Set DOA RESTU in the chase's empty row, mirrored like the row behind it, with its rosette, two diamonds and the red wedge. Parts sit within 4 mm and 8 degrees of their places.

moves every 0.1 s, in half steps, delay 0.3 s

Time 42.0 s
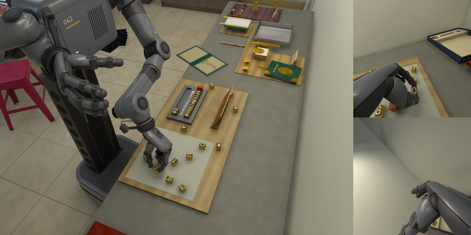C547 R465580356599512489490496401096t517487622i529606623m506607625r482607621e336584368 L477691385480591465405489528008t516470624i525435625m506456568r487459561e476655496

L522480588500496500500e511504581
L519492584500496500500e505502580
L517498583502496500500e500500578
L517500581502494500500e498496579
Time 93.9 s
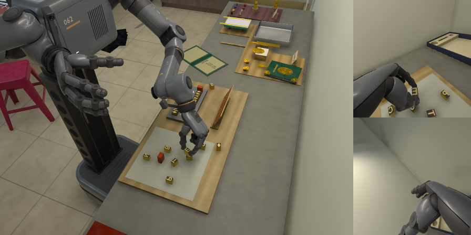C547 R465580356599512489490496401096t517487622i529606623m506607625r482607621e336584368 L504685396472592472415490551009t516473624i525438626m506456568r487459561e491648513

L495500587502488500500e486500578
L495500585502486502500e484494578
L495500585500486502500e478494579
L495502585500488500500e474492579
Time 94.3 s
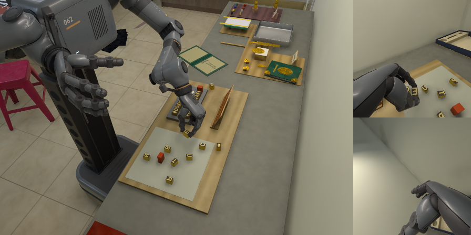C547 R465580356599512489490496401096t517487622i529606623m506607625r482607621e336584368 L503685412475592469411491544009t516473624i525438626m506456568r487459561e488650531

L493502585502488500500e472486579
L495500585502488500500e470480578
L495502587500488500500e466474578
L495504585500488500500e464470578
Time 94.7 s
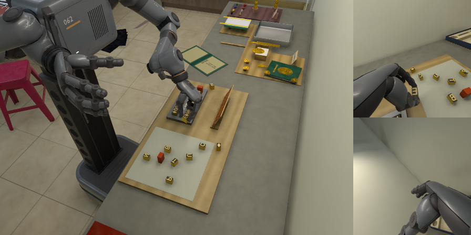C547 R465580356599512489490496401096t517487622i529606623m506607625r482607621e336584368 L502685431478592467407490535009t516473624i525438626m506456568r487459561e482648549

L495506585500488500500e462462575
L495512585500486500500
L493520583502486500500
L494528577502488500500
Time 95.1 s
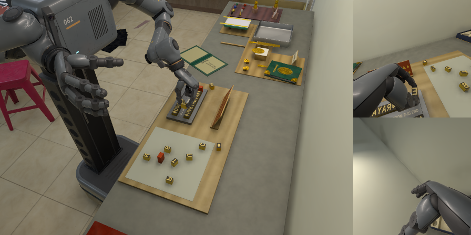C547 R465580356599512489490496401096t517487622i529606623m506607625r482607621e336584368 L501685452482592464404490524009t516473624i525438626m506456568r487459561e474641566

L495534569500490500500
L496532553500494500500
L498526534500496500500e480482518
L500518518e491492507
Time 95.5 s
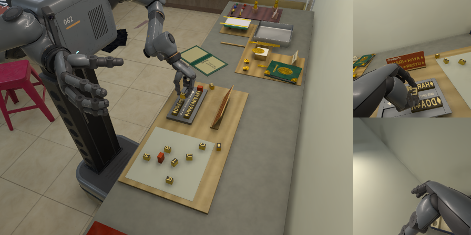C547 R465580356599512489490495401096t517487622i529606623m506607625r482607621e336584368 L500691469485592463402490515009t516473624i525438626m506456568r487459561e463632579

L499512506e496500500
L500506500
L500502500500498500500
hold
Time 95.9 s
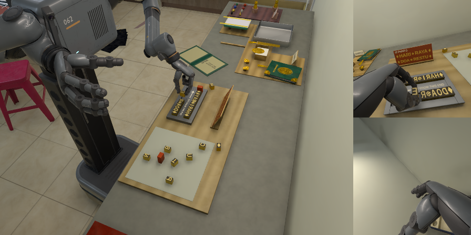C547 R465580356599512489490496401096t517487622i529606623m506607625r482607621e336584368 L500695474486592463401490514009t516473624i525438626m506456568r487459561e460630582

L500498500
hold
L500502496500498500500
L499508494498494500500
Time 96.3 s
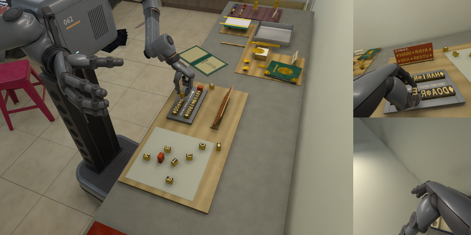C547 R465580356599512489490496401096t517487622i529606623m506607625r482607621e336584368 L500696474486592463401490513009t516473624i525438626m506456568r487459561e460631581

L500514496
L498518500
L500514500
L500510500
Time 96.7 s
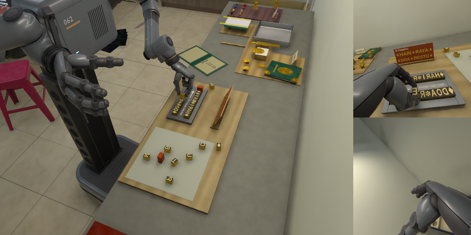C547 R465580356599512489490496401096t517487622i529606623m506607625r482607621e336584368 L500697473487591461401490510009t516473624i525438626m506456568r487459561e459633580

L500510500
L500510500
hold
L500500500
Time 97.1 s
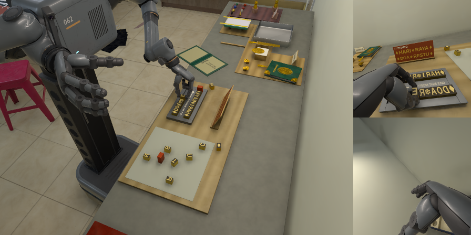C547 R465580356599512489490496401096t517487622i529606623m506607625r482607621e336584368 L499701473487591461401490510009t516473624i525438626m506456568r487459561e458635580

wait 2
L498504500
L498508498500498502500t502494499i499507498r500500499
L498506496
L500504498500500500500t502495499i500505498
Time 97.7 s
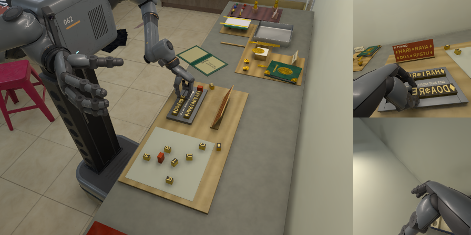C547 R465580356599512489490496401096t517487622i529606623m506607625r482607621e336584368 L499701473487591461401490510009t516473624i525438626m506456568r487459561e457635580

Lt500498500i500502500r500500501
Lt499500500i500499500r500500501
Lt500501500i500498500
Lt500501500i500497500
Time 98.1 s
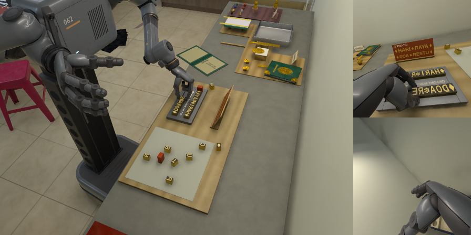C547 R465580356599512489490496401096t517487622i529606623m506607625r482607621e336584368 L499702473487591461401490510009t517473624i525438625m506456568r487459560e457636579

Lt500502499i500496500
Lt501505499i501492500m500500501r500500501
Lt501504499i501491500m500500504r500501503
L500502500t501500500m500500505r500501504
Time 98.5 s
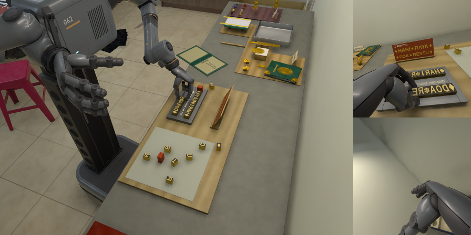C547 R465580356599512489490496401096t517487622i529606623m506607625r482607621e336584368 L499702473487591461401490510012t516475624i525437625m506456568r487459561e457636579

Lt500497500m500500505r500501504
hold
L500492500t500498500m500500502
L500478500i500498500r500500501
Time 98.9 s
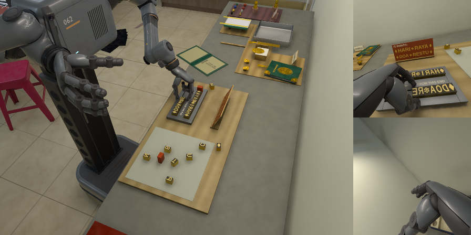C547 R465580356599512489490496401096t517487622i529606623m506607625r482607621e336584368 L499702473487591461401490510018t517478623i526431625m506456572r487460564e457636579

L502460502502502500500i500502500e519474508
L506450503504506500500t500503500i500501500
L517460508508512497500
L528476513513518495500i500499500
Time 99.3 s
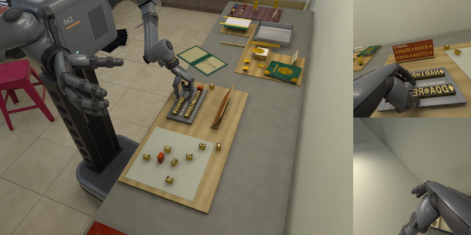C547 R465580356599512489490496401096t517487622i529606623m506607625r482607621e336584368 L499699473487591461401490510016t517475623i526429625m506456574r487460566e459634580

L536488518517526492500
L541494522519530490500
L541498522519530488500
L541498522519530486500
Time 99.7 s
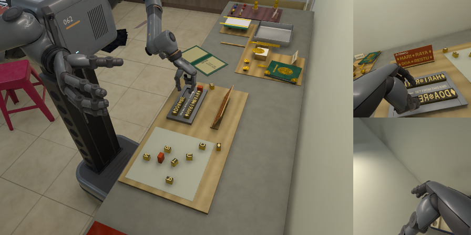C547 R465580356599512489490496401096t517487622i529606623m506607625r482607621e336584368 L505691476486595472403492523019t516478623i526429625m506456575r487460567e467624581

L541498524519530486500
L539498524519530486500
L539498524516530484500
L539498522514530482500
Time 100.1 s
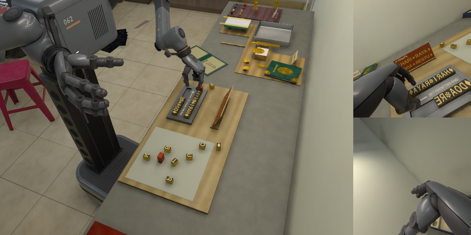C547 R465580356599512489490496401096t517487622i529606623m506607625r482607621e336584368 L514691482491599489410497544019t516478623i526429625m506456575r487460567e474614581

L539500524514530482500
L539500524514530482500
L539502524512530481500
L535508524510528481500
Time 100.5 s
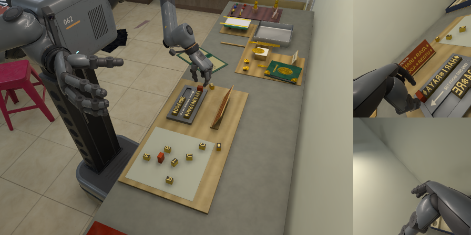C547 R465580356599512489490496401096t517487622i529606623m506607625r482607621e336584368 L523691488503600502422501563019t516478623i526429625m506456575r487460567e477606581

L529520523508524483500
L524528518507520487500
L515526510503512492500
L508516503502504496500
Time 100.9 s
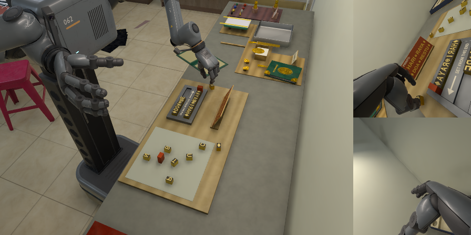C547 R465580356599512489490496401096t517487622i529606623m506607625r482607621e336584368 L531693493518598508438505578019t516478623i526429625m506456575r487460567e477604581

L502508500
L500502500500500498500
hold
hold
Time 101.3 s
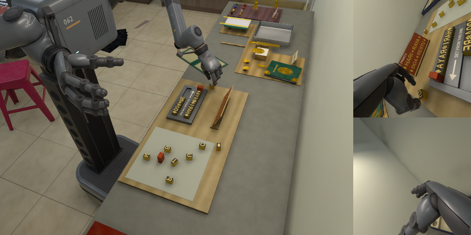C547 R465580356599512489490496401096t517487622i529606623m506607625r482607621e336584368 L534697494522597509443505582019t516478623i526429625m506456575r487460567e476607581

L502508502
L502518504
L502522502
L500520500
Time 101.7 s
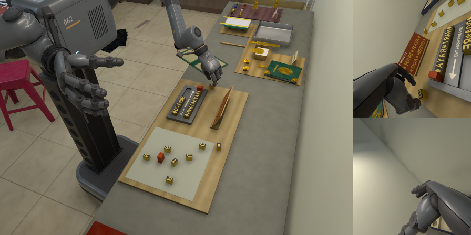C547 R465580356599512489490496401096t517487622i529606623m506607625r482607621e336584368 L534698495523597509443506582019t516478623i526429625m506456575r487460567e476608581

L500516500498500500500
L500512500
L498508500
hold
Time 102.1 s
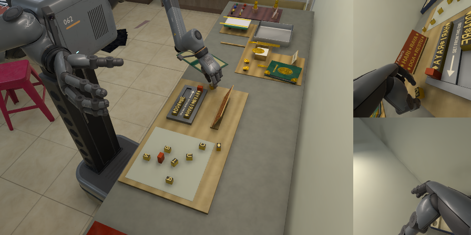C547 R465580356599512489490496401096t517487622i529606623m506607625r482607621e336584368 L534701495523597509443506582019t516478623i526429625m506456575r487460567e475612581

hold
Lt501497500i500503500
Lt500495500i499505500
Li499505500
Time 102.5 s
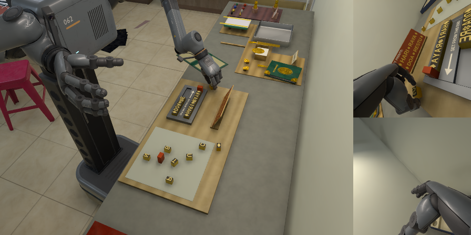C547 R465580356599512489490496401096t517487622i529606623m506607625r482607621e336584368 L534703495523597508443507582019t516478623i526429625m506456575r487460567e475613581

Lt500496500i500506500
Lt500496500i499506500
Li499506500
Lt500499500i500503499
Lt501496499i500504498m500500498r500499498
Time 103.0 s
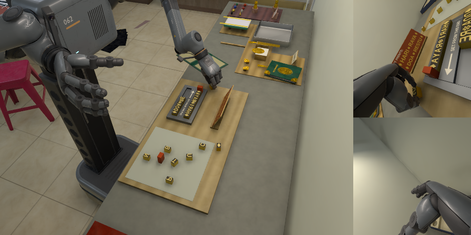C547 R465580356599512489490496401096t517487622i529606623m506607625r482607621e336584368 L534703495523597508443507582011t517473623i525435625m506456575r487460567e475613581

L500498500m500500497r500500497
L500488500500502500500t501493499i500506499m500500497
L500476498500504500500t501494499m500500497r500500497e510468501
L494456497500510500500
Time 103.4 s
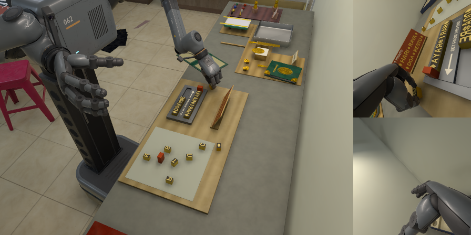C547 R465580356599512489490496401096t517487622i529606623m506607625r482607621e336584368 L534703495522597508443507582010t517473624i525437625m506456573r487460565e475613581

L489440495500518500500m500500497r500499498
L485442492500528500500
L483456490500534500500
L483474490500536500500
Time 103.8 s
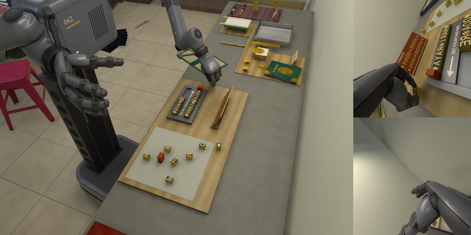C547 R465580356599512489490496401096t517487622i529606623m506607625r482607621e336584368 L533696494523597507448507585009t517472624i525437626m506456570r487460562e477602581

L483490490500538500500
L483498490500538500500
L483500492500534500500
L487500493500526500500
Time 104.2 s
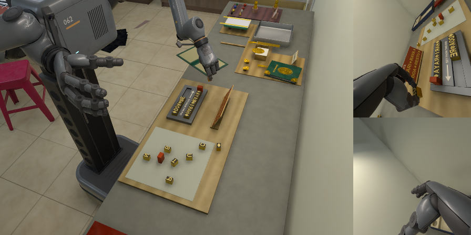C547 R465580356599512489490496401096t517487622i529606623m506607625r482607621e336584368 L530688492524597501471507595009t517472624i525437626m506456568r487459561e479591579

L492500497500516500500
L494500497500512502500
L492500497500512502500
L494498497500512500500
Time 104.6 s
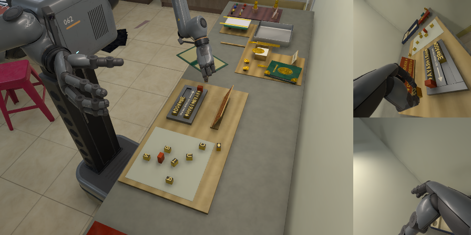C547 R465580356599512489490496401096t517487622i529606623m506607625r482607621e336584368 L527688490524597495493507600009t517472624i525437626m506456568r487459561e482587577

L494502497500510500500
L494500497500512500500e514478482
L491500495502516500500
L489498495502520500500
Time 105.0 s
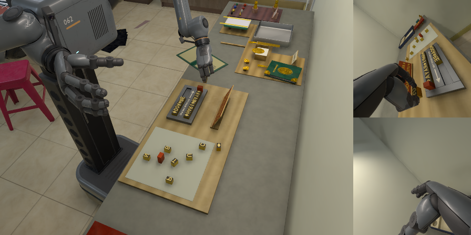C547 R465580356599512489490496401096t517487622i529606623m506607625r482607621e336584368 L526687490523597493502507600009t517472624i525437626m506456568r487459561e484584574

L487500495502522500500
L487502495500524500500e513498489
L485502494500532502500e515506488
L481502492500536502500e517506486
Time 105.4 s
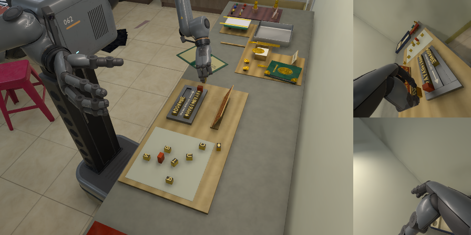C547 R465580356599512489490496401096t517487622i529606623m506607625r482607621e336584368 L524687488523597490514507599009t517472624i525437626m506456568r487459561e488579570

L481500490500536500500e515508488
L481498490500538500500e513510491
L483498490500538500500e515514488
L483500490500536500500
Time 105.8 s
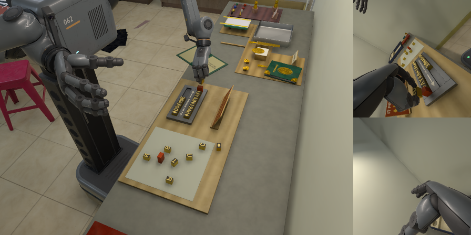C547 R465580356599512489490495401096t517487622i529606623m506607625r482607621e336584368 L520688486519597484540507591009t517472624i525437626m506456568r487459561e491581568

L483500490500536502500
L483498488500538502500
L483500490500536500500
L483500490500536500500
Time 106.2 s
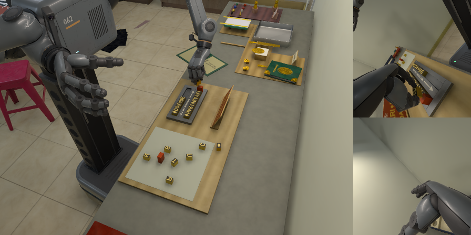C547 R465580356599512489490495401096t517487622i529606623m506607625r482607621e336584368 L515688484514597480565507576009t517472624i525437626m506456568r487459561e495583564

L481498490500538500500
L481498490500538500500
L483500490500536500500
L483500490500536500500
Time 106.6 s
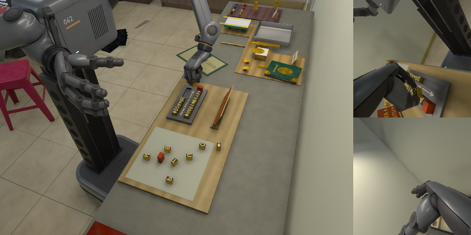C547 R465580356599512489490496401096t517487622i529606623m506607625r482607621e336584368 L512688482508597477581507558009t517472624i525437626m506456568r487459561e499584559

L481500490500536500500
L481500490500536500500
L481500490500538500500
L483506490500536500500
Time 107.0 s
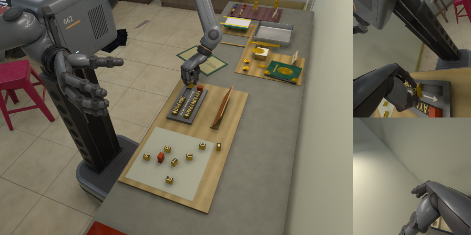C547 R465580356599512489490496401096t517487622i529606623m506607625r482607621e336584368 L507688479501597475595507529009t517472624i525437626m506456568r487459561e503585553

L483514488500536500500e520502458
L485520490500532500500
L487526493500526500500
L491524495500516500500
